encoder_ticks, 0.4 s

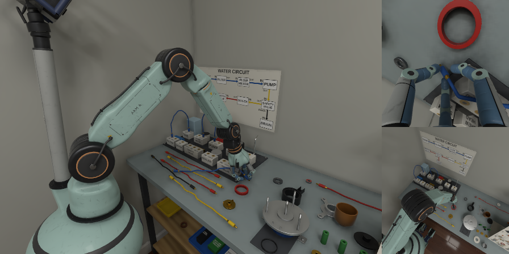R joints 16 37 104 -19 13 -90, 530 -185 25, 29 -19 -94, -1 98 -20, 24, tips 0 -20 147, 17 10 146, -18 10 147. Torso joints 274. Base. Camera -154 -593 590, 62 69 -38, 73 -68 -5
2227,2474,3228,1835,2192,1028,24,0,-20,147,17,10,146,-18,10,147,274,0,0,2048

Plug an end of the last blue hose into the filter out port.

2227,2474,3229,1835,2192,1028,10,0,-10,147,11,7,147,-10,6,147,274,0,0,2048
